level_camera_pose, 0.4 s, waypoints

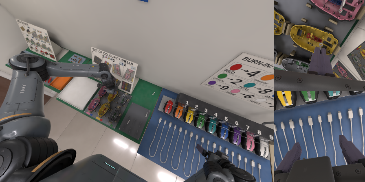R 423 646 -107, 14 94 31, 91 0 -42, 94. L -193 728 310, 0 100 -1, 19 1 98, 2. Base. Head 25 66. Camera 793, 0 91 41, 100 0 0
R606662223514594531591500458094 L452682328500600499519501598002 B500500500 E500500

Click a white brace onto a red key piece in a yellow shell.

L449685329500600500524500597000 E499500
